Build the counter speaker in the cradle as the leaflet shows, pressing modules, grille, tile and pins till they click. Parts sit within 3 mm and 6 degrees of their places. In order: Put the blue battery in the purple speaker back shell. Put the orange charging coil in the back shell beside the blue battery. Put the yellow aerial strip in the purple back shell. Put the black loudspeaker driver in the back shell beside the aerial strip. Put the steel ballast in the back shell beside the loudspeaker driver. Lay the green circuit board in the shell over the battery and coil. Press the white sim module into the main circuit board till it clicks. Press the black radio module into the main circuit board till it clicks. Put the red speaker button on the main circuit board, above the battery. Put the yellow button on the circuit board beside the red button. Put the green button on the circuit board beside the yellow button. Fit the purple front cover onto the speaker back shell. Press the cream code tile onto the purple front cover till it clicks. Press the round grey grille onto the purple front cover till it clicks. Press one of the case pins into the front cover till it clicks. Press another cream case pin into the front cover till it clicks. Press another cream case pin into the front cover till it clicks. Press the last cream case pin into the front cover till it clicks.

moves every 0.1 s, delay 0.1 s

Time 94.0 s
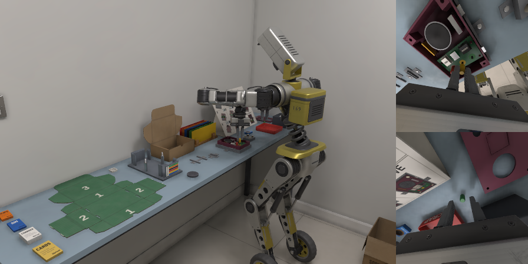C519 R622676833500600500580500559036e681605794 L562669710500598480600500502013e509596675

R500512499 L500506500
R500507500 L500508500
R500504500 L500508500
L500507500
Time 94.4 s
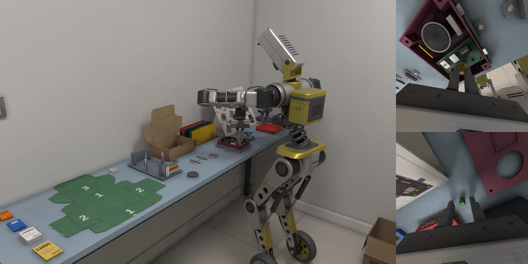C519 R622679833500600500580500559036e680607794 L562672710500598480600500502013e509598676

hold
R500500500501500500464
hold
hold
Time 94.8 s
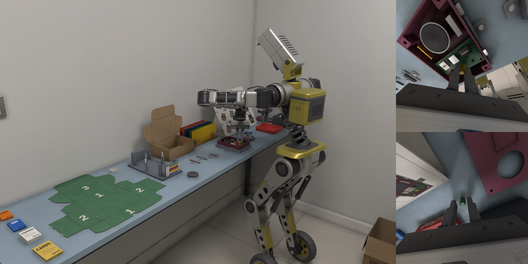C519 R622680833500600501580500559013e680607794 L562673710500598480600501502013e509598676

hold
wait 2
R500488500 L500501500500499500510
R500474499
R497464495499499500500
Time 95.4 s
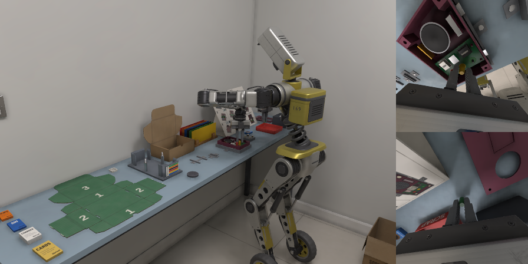C519 R622674833500600501580499559012e682605794 L562673710500598480600501503023e509598676

R493461487499496500500e506482501 L500497500
R487468473500492500500 L500486500
R482480461500489500500 L498474499501500500509
R478490455500487500500 L491468499502497500500e494479485
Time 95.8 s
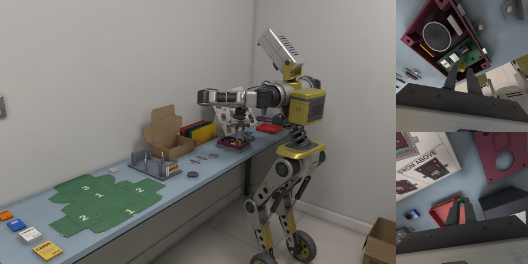C519 R617661822500600501574499568012e684599794 L562667710500598481600500503032e509595674

R476495453499486500500 L480468498502491500530e493478473
R476498452499484500500 L465480496503482500500
R477499452500483500500 L451493494505474501515
R478498454500482500500 L444499493506468502500
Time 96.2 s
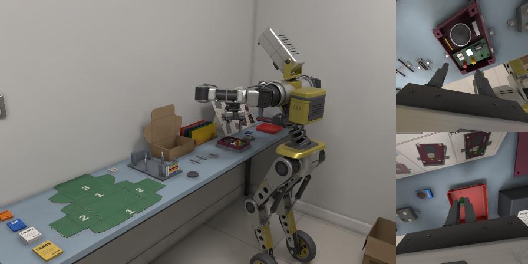C519 R607659801500600501556499583012e679599795 L547658708504599487596500528076e505589657

R479498456499482500500 L443500493506465503500
R479498458499482500500 L443500493505465504500
R479498459500482500500 L444500493505468505500
R479498458500482500500 L452500494504476504500
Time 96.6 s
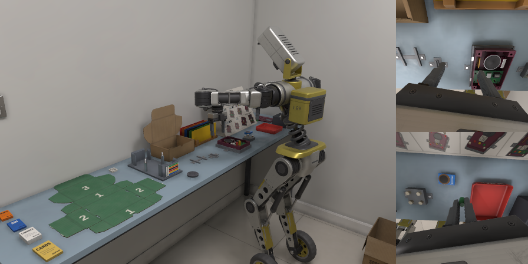C519 R598658782500600501531499595012e669600796 L523658705503600497570500571076e507590637

R480498458500482500500 L464500495503484503500
R480498458500482500500 L481500498501492502500
R479498458499482500500 L494500500
R479498458499482500500 L500500500500500501500
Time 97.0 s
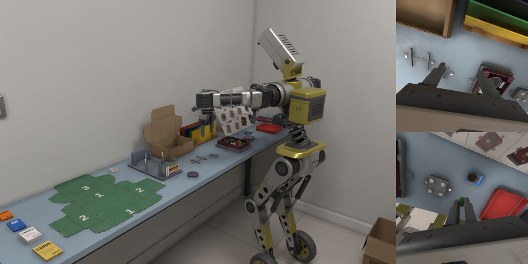C519 R589657764500600501504499600012e654602795 L513658703500600500558500581076e508591633

R479498458500482500500 L500500500
R479498457500482501500
R478498455499482501500
R478497454499483500500
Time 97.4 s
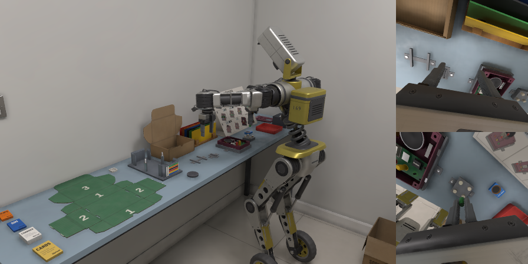C519 R580657745499600500477500597012e636603790 L513658703500600500558500581076e508591632

R477497453500484500500
R477499452500485500500
R477503453500487500500
R480513460500489501500
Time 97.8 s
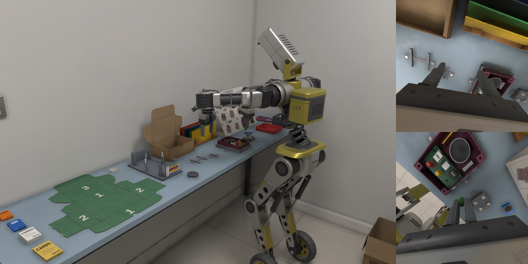C519 R570656724500600500455500589012e618603778 L513658703500600500558500581076e508591632

R485524470500491501500
R492528484
R498525495499499500500
R500514500
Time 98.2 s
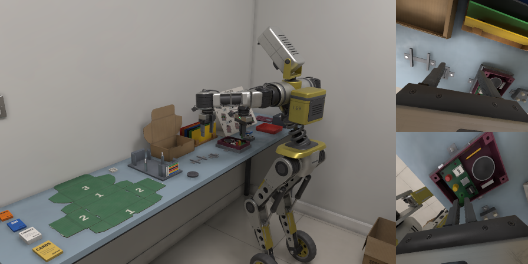C519 R566667715500600500448500585012e612608771 L513658703500600500558500581076e508591632

R500505501
hold
hold
R501501500
R502502500
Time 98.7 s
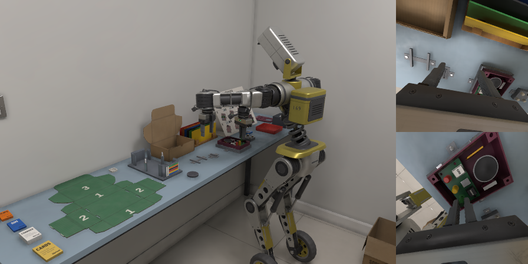C519 R566668715500600500448500586012e612609771 L513658703500600500558500581076e508591632

R501504500
R500505500
R500507500
R500508500
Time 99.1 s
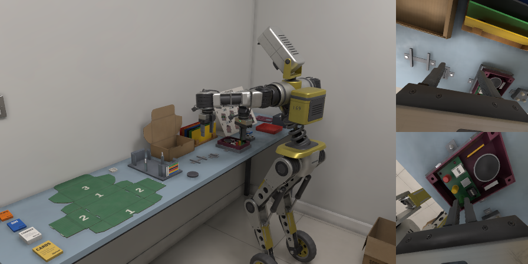C519 R567671715500600500448500586012e613610771 L513658703500600500558500581076e508591632

R500508500
R500506500
R500503500
hold
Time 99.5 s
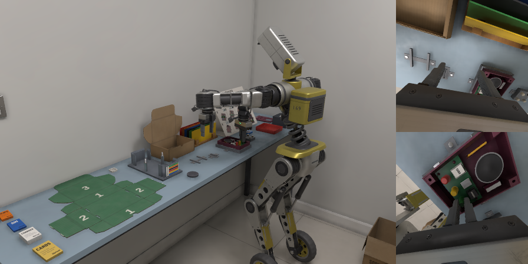C519 R567673716500600500448500586012e613611771 L513658703500600500558500581076e508591632

hold
R500501500500500500510
R500500500
hold
R500497500
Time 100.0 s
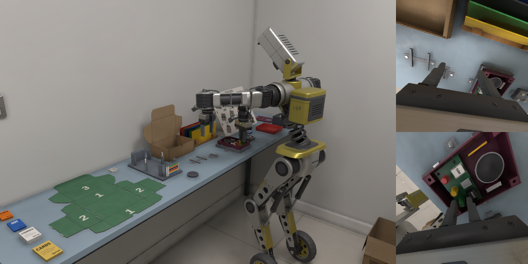C519 R567673716500600500448500586022e613611771 L513658703500600500558500581076e508591632

R500487500
R501476503
R506472514500503500503
R512473526500505500506
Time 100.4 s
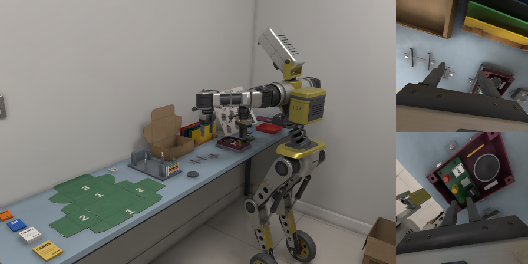C519 R568665718499600500450500586026e614607774 L513658703500600500558500581076e508591632

R518482539500508500500
R522492546500510500504
R524499549500510500500
R523502550500511499505
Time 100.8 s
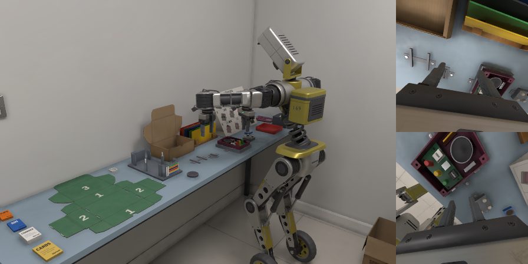C519 R575660734499600500460500592032e630604786 L513658703500600500558500581076e508591632

R523502550500512499500
R523502549500513500505
R523502550500514500500
R523502550500515499503
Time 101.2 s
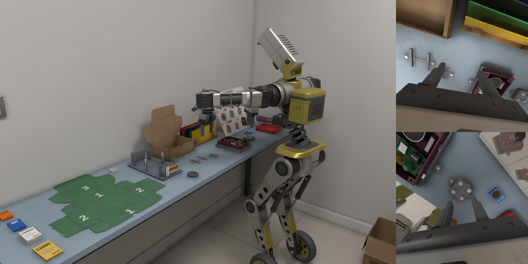C519 R585661756499600500478500598042e650603794 L513658703500600500558500581076e508591632

R523502550501515499500
R523502549501515500500
R523502550500515500500
R523502550500515500500
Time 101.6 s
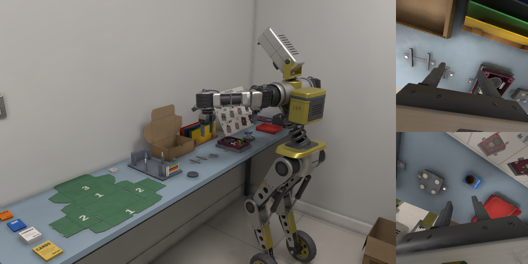C519 R596661781499600500503500600045e667601796 L513658703500600500558500581076e508591632

R524502550500515500500e528494499
R524502549500515500503e515495499 Le500498501
R523502550501515500500e519495498
R523502550501515500500e517499497
